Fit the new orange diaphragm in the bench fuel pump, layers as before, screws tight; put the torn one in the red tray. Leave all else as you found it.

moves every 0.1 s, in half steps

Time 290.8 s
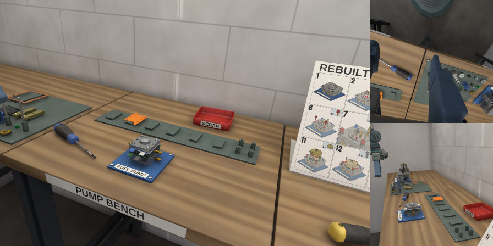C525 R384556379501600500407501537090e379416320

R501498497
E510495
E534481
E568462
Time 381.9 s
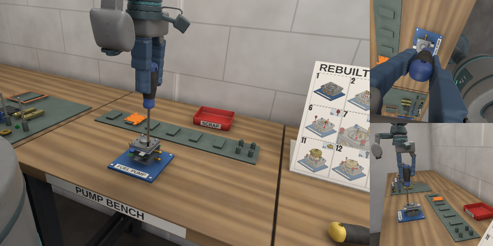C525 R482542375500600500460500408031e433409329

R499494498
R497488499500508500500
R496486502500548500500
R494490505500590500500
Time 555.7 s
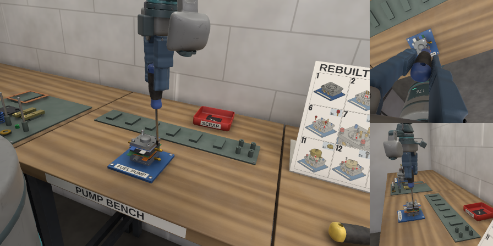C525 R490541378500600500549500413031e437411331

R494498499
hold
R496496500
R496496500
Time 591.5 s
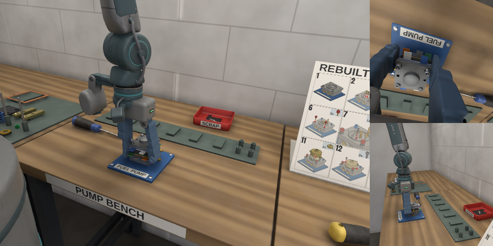C525 R471587381500600500408500540062e454430360

R506496498502500499500
R506496498502500499495
hold
R506498498499500498493
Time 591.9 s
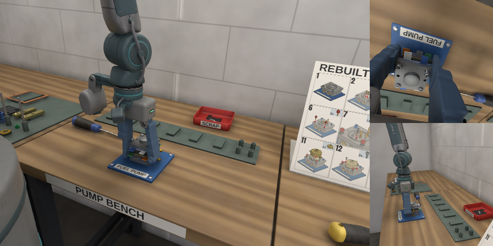C525 R471587381499600500408499539059e454430359

hold
R507498497501500497492
hold
R507496495499500498490
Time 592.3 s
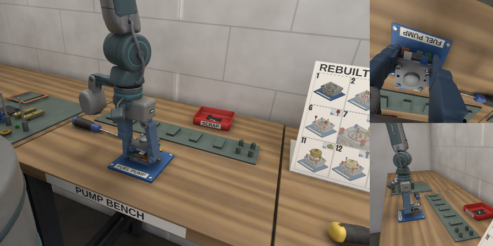C525 R471587382499600500408499539059e454430359

hold
hold
hold
hold
hold
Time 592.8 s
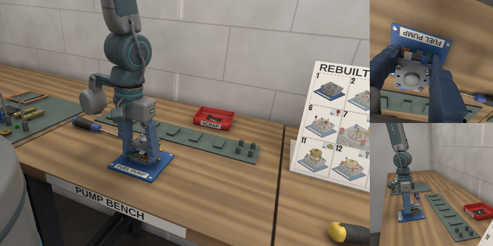C525 R471587382499600500408499540059e454430359

hold
R503496497499500498504
R501496497499500498510
hold
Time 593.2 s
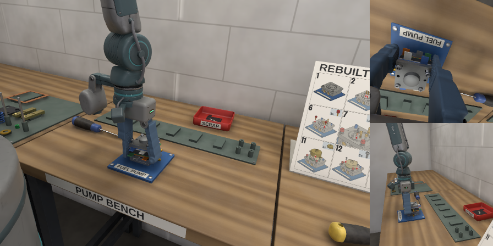C525 R471587382499600500408499540069e454430359

R499496498
hold
R497498499
R496498502
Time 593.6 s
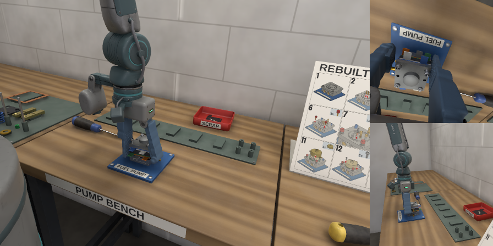C525 R471587382500600500408500540069e453430360

hold
hold
hold
hold
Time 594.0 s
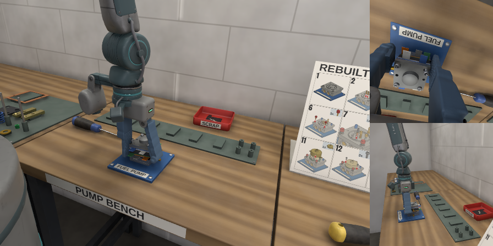C525 R471587382500600500408500540069e453430360

hold
hold
hold
hold
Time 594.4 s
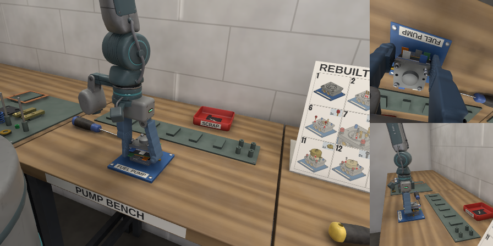C525 R471587382500600500408500539069e453430360

hold
hold
hold
hold
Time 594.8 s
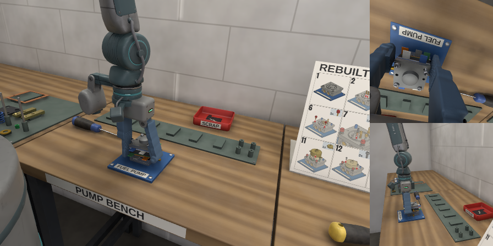C525 R471587382500600500408500540069e453430360

hold
hold
hold
hold
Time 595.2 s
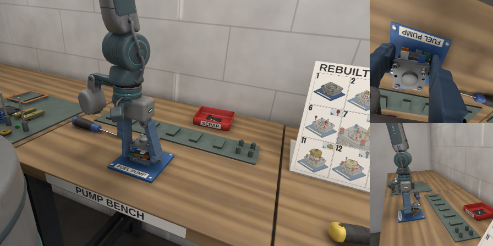C525 R471587382500600500408500540069e453430360

hold
hold
hold
hold
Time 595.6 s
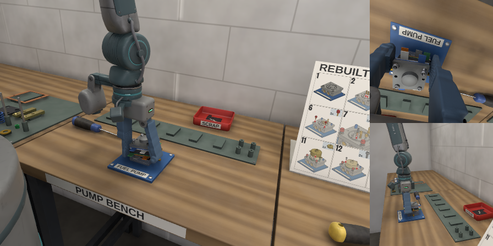C525 R471587382500600500408500540069e453430360

hold
hold
hold
hold
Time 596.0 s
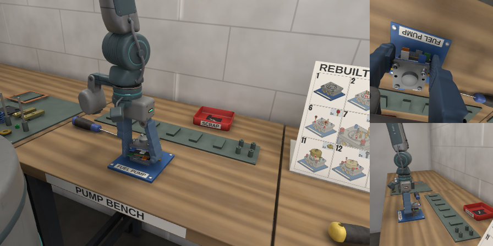C525 R471587382500600500408500540069e453430360

hold
hold
hold
hold
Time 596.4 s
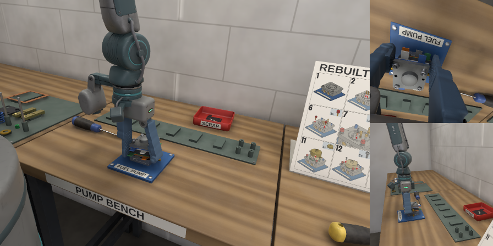C525 R471587382500600500408500540069e453430360

hold
hold
hold
hold
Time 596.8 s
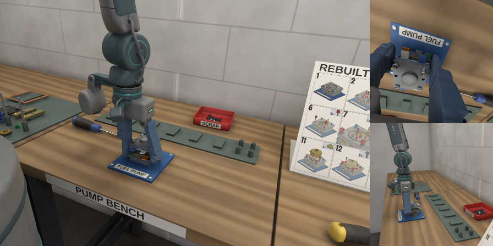C525 R471587382500600500408500540069e453430360

hold
hold
hold
hold
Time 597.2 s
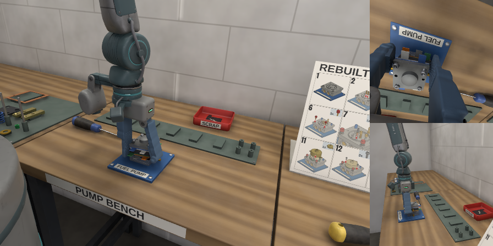C525 R471587382500600500408500540069e453430360

hold
hold
hold
hold
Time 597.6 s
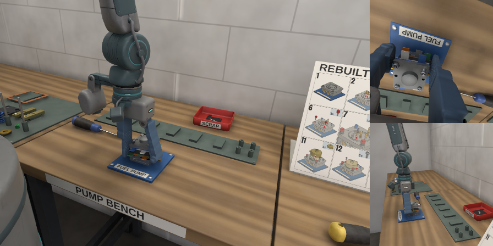C525 R471587382500600500408500540069e453430360

hold
hold
hold
hold
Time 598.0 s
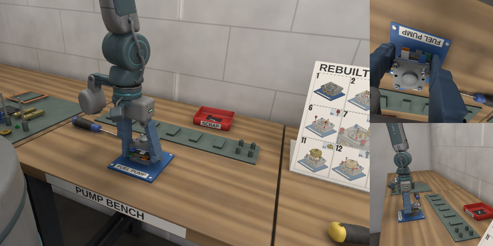C525 R471587382500600500408500540069e453430360

hold
hold
hold
R497498499502500499503
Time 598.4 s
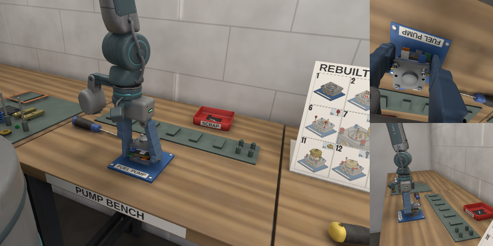C525 R471587382500600500408500540069e453430360

R497496497498500496500
R498494496497500493500
R498494496495500489500
R498494496494500485500
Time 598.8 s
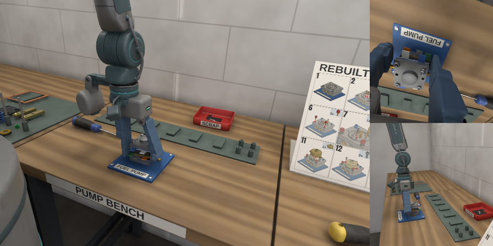C525 R471586382505600498408506539072e451430361

R499494498495500487500
R502494499
hold
R503498497
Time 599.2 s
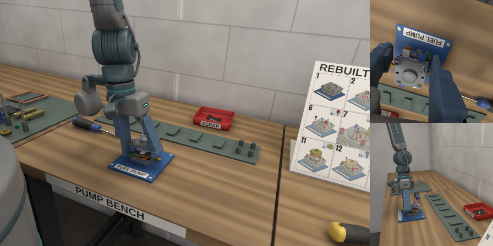C525 R471585382509599496409510539072e449429362

hold
R501498497
R503498497
hold
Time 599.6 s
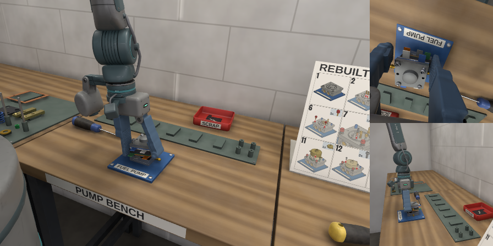C525 R471585382509600496409510539072e449429362

hold
R499498498
hold
hold
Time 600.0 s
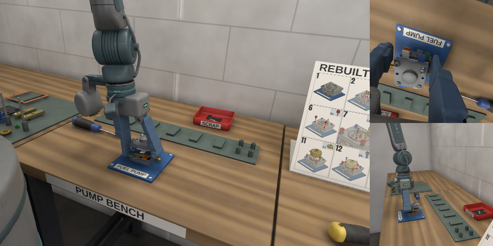C525 R471586382509600496409510539072e449429362

hold
hold
hold
hold
hold
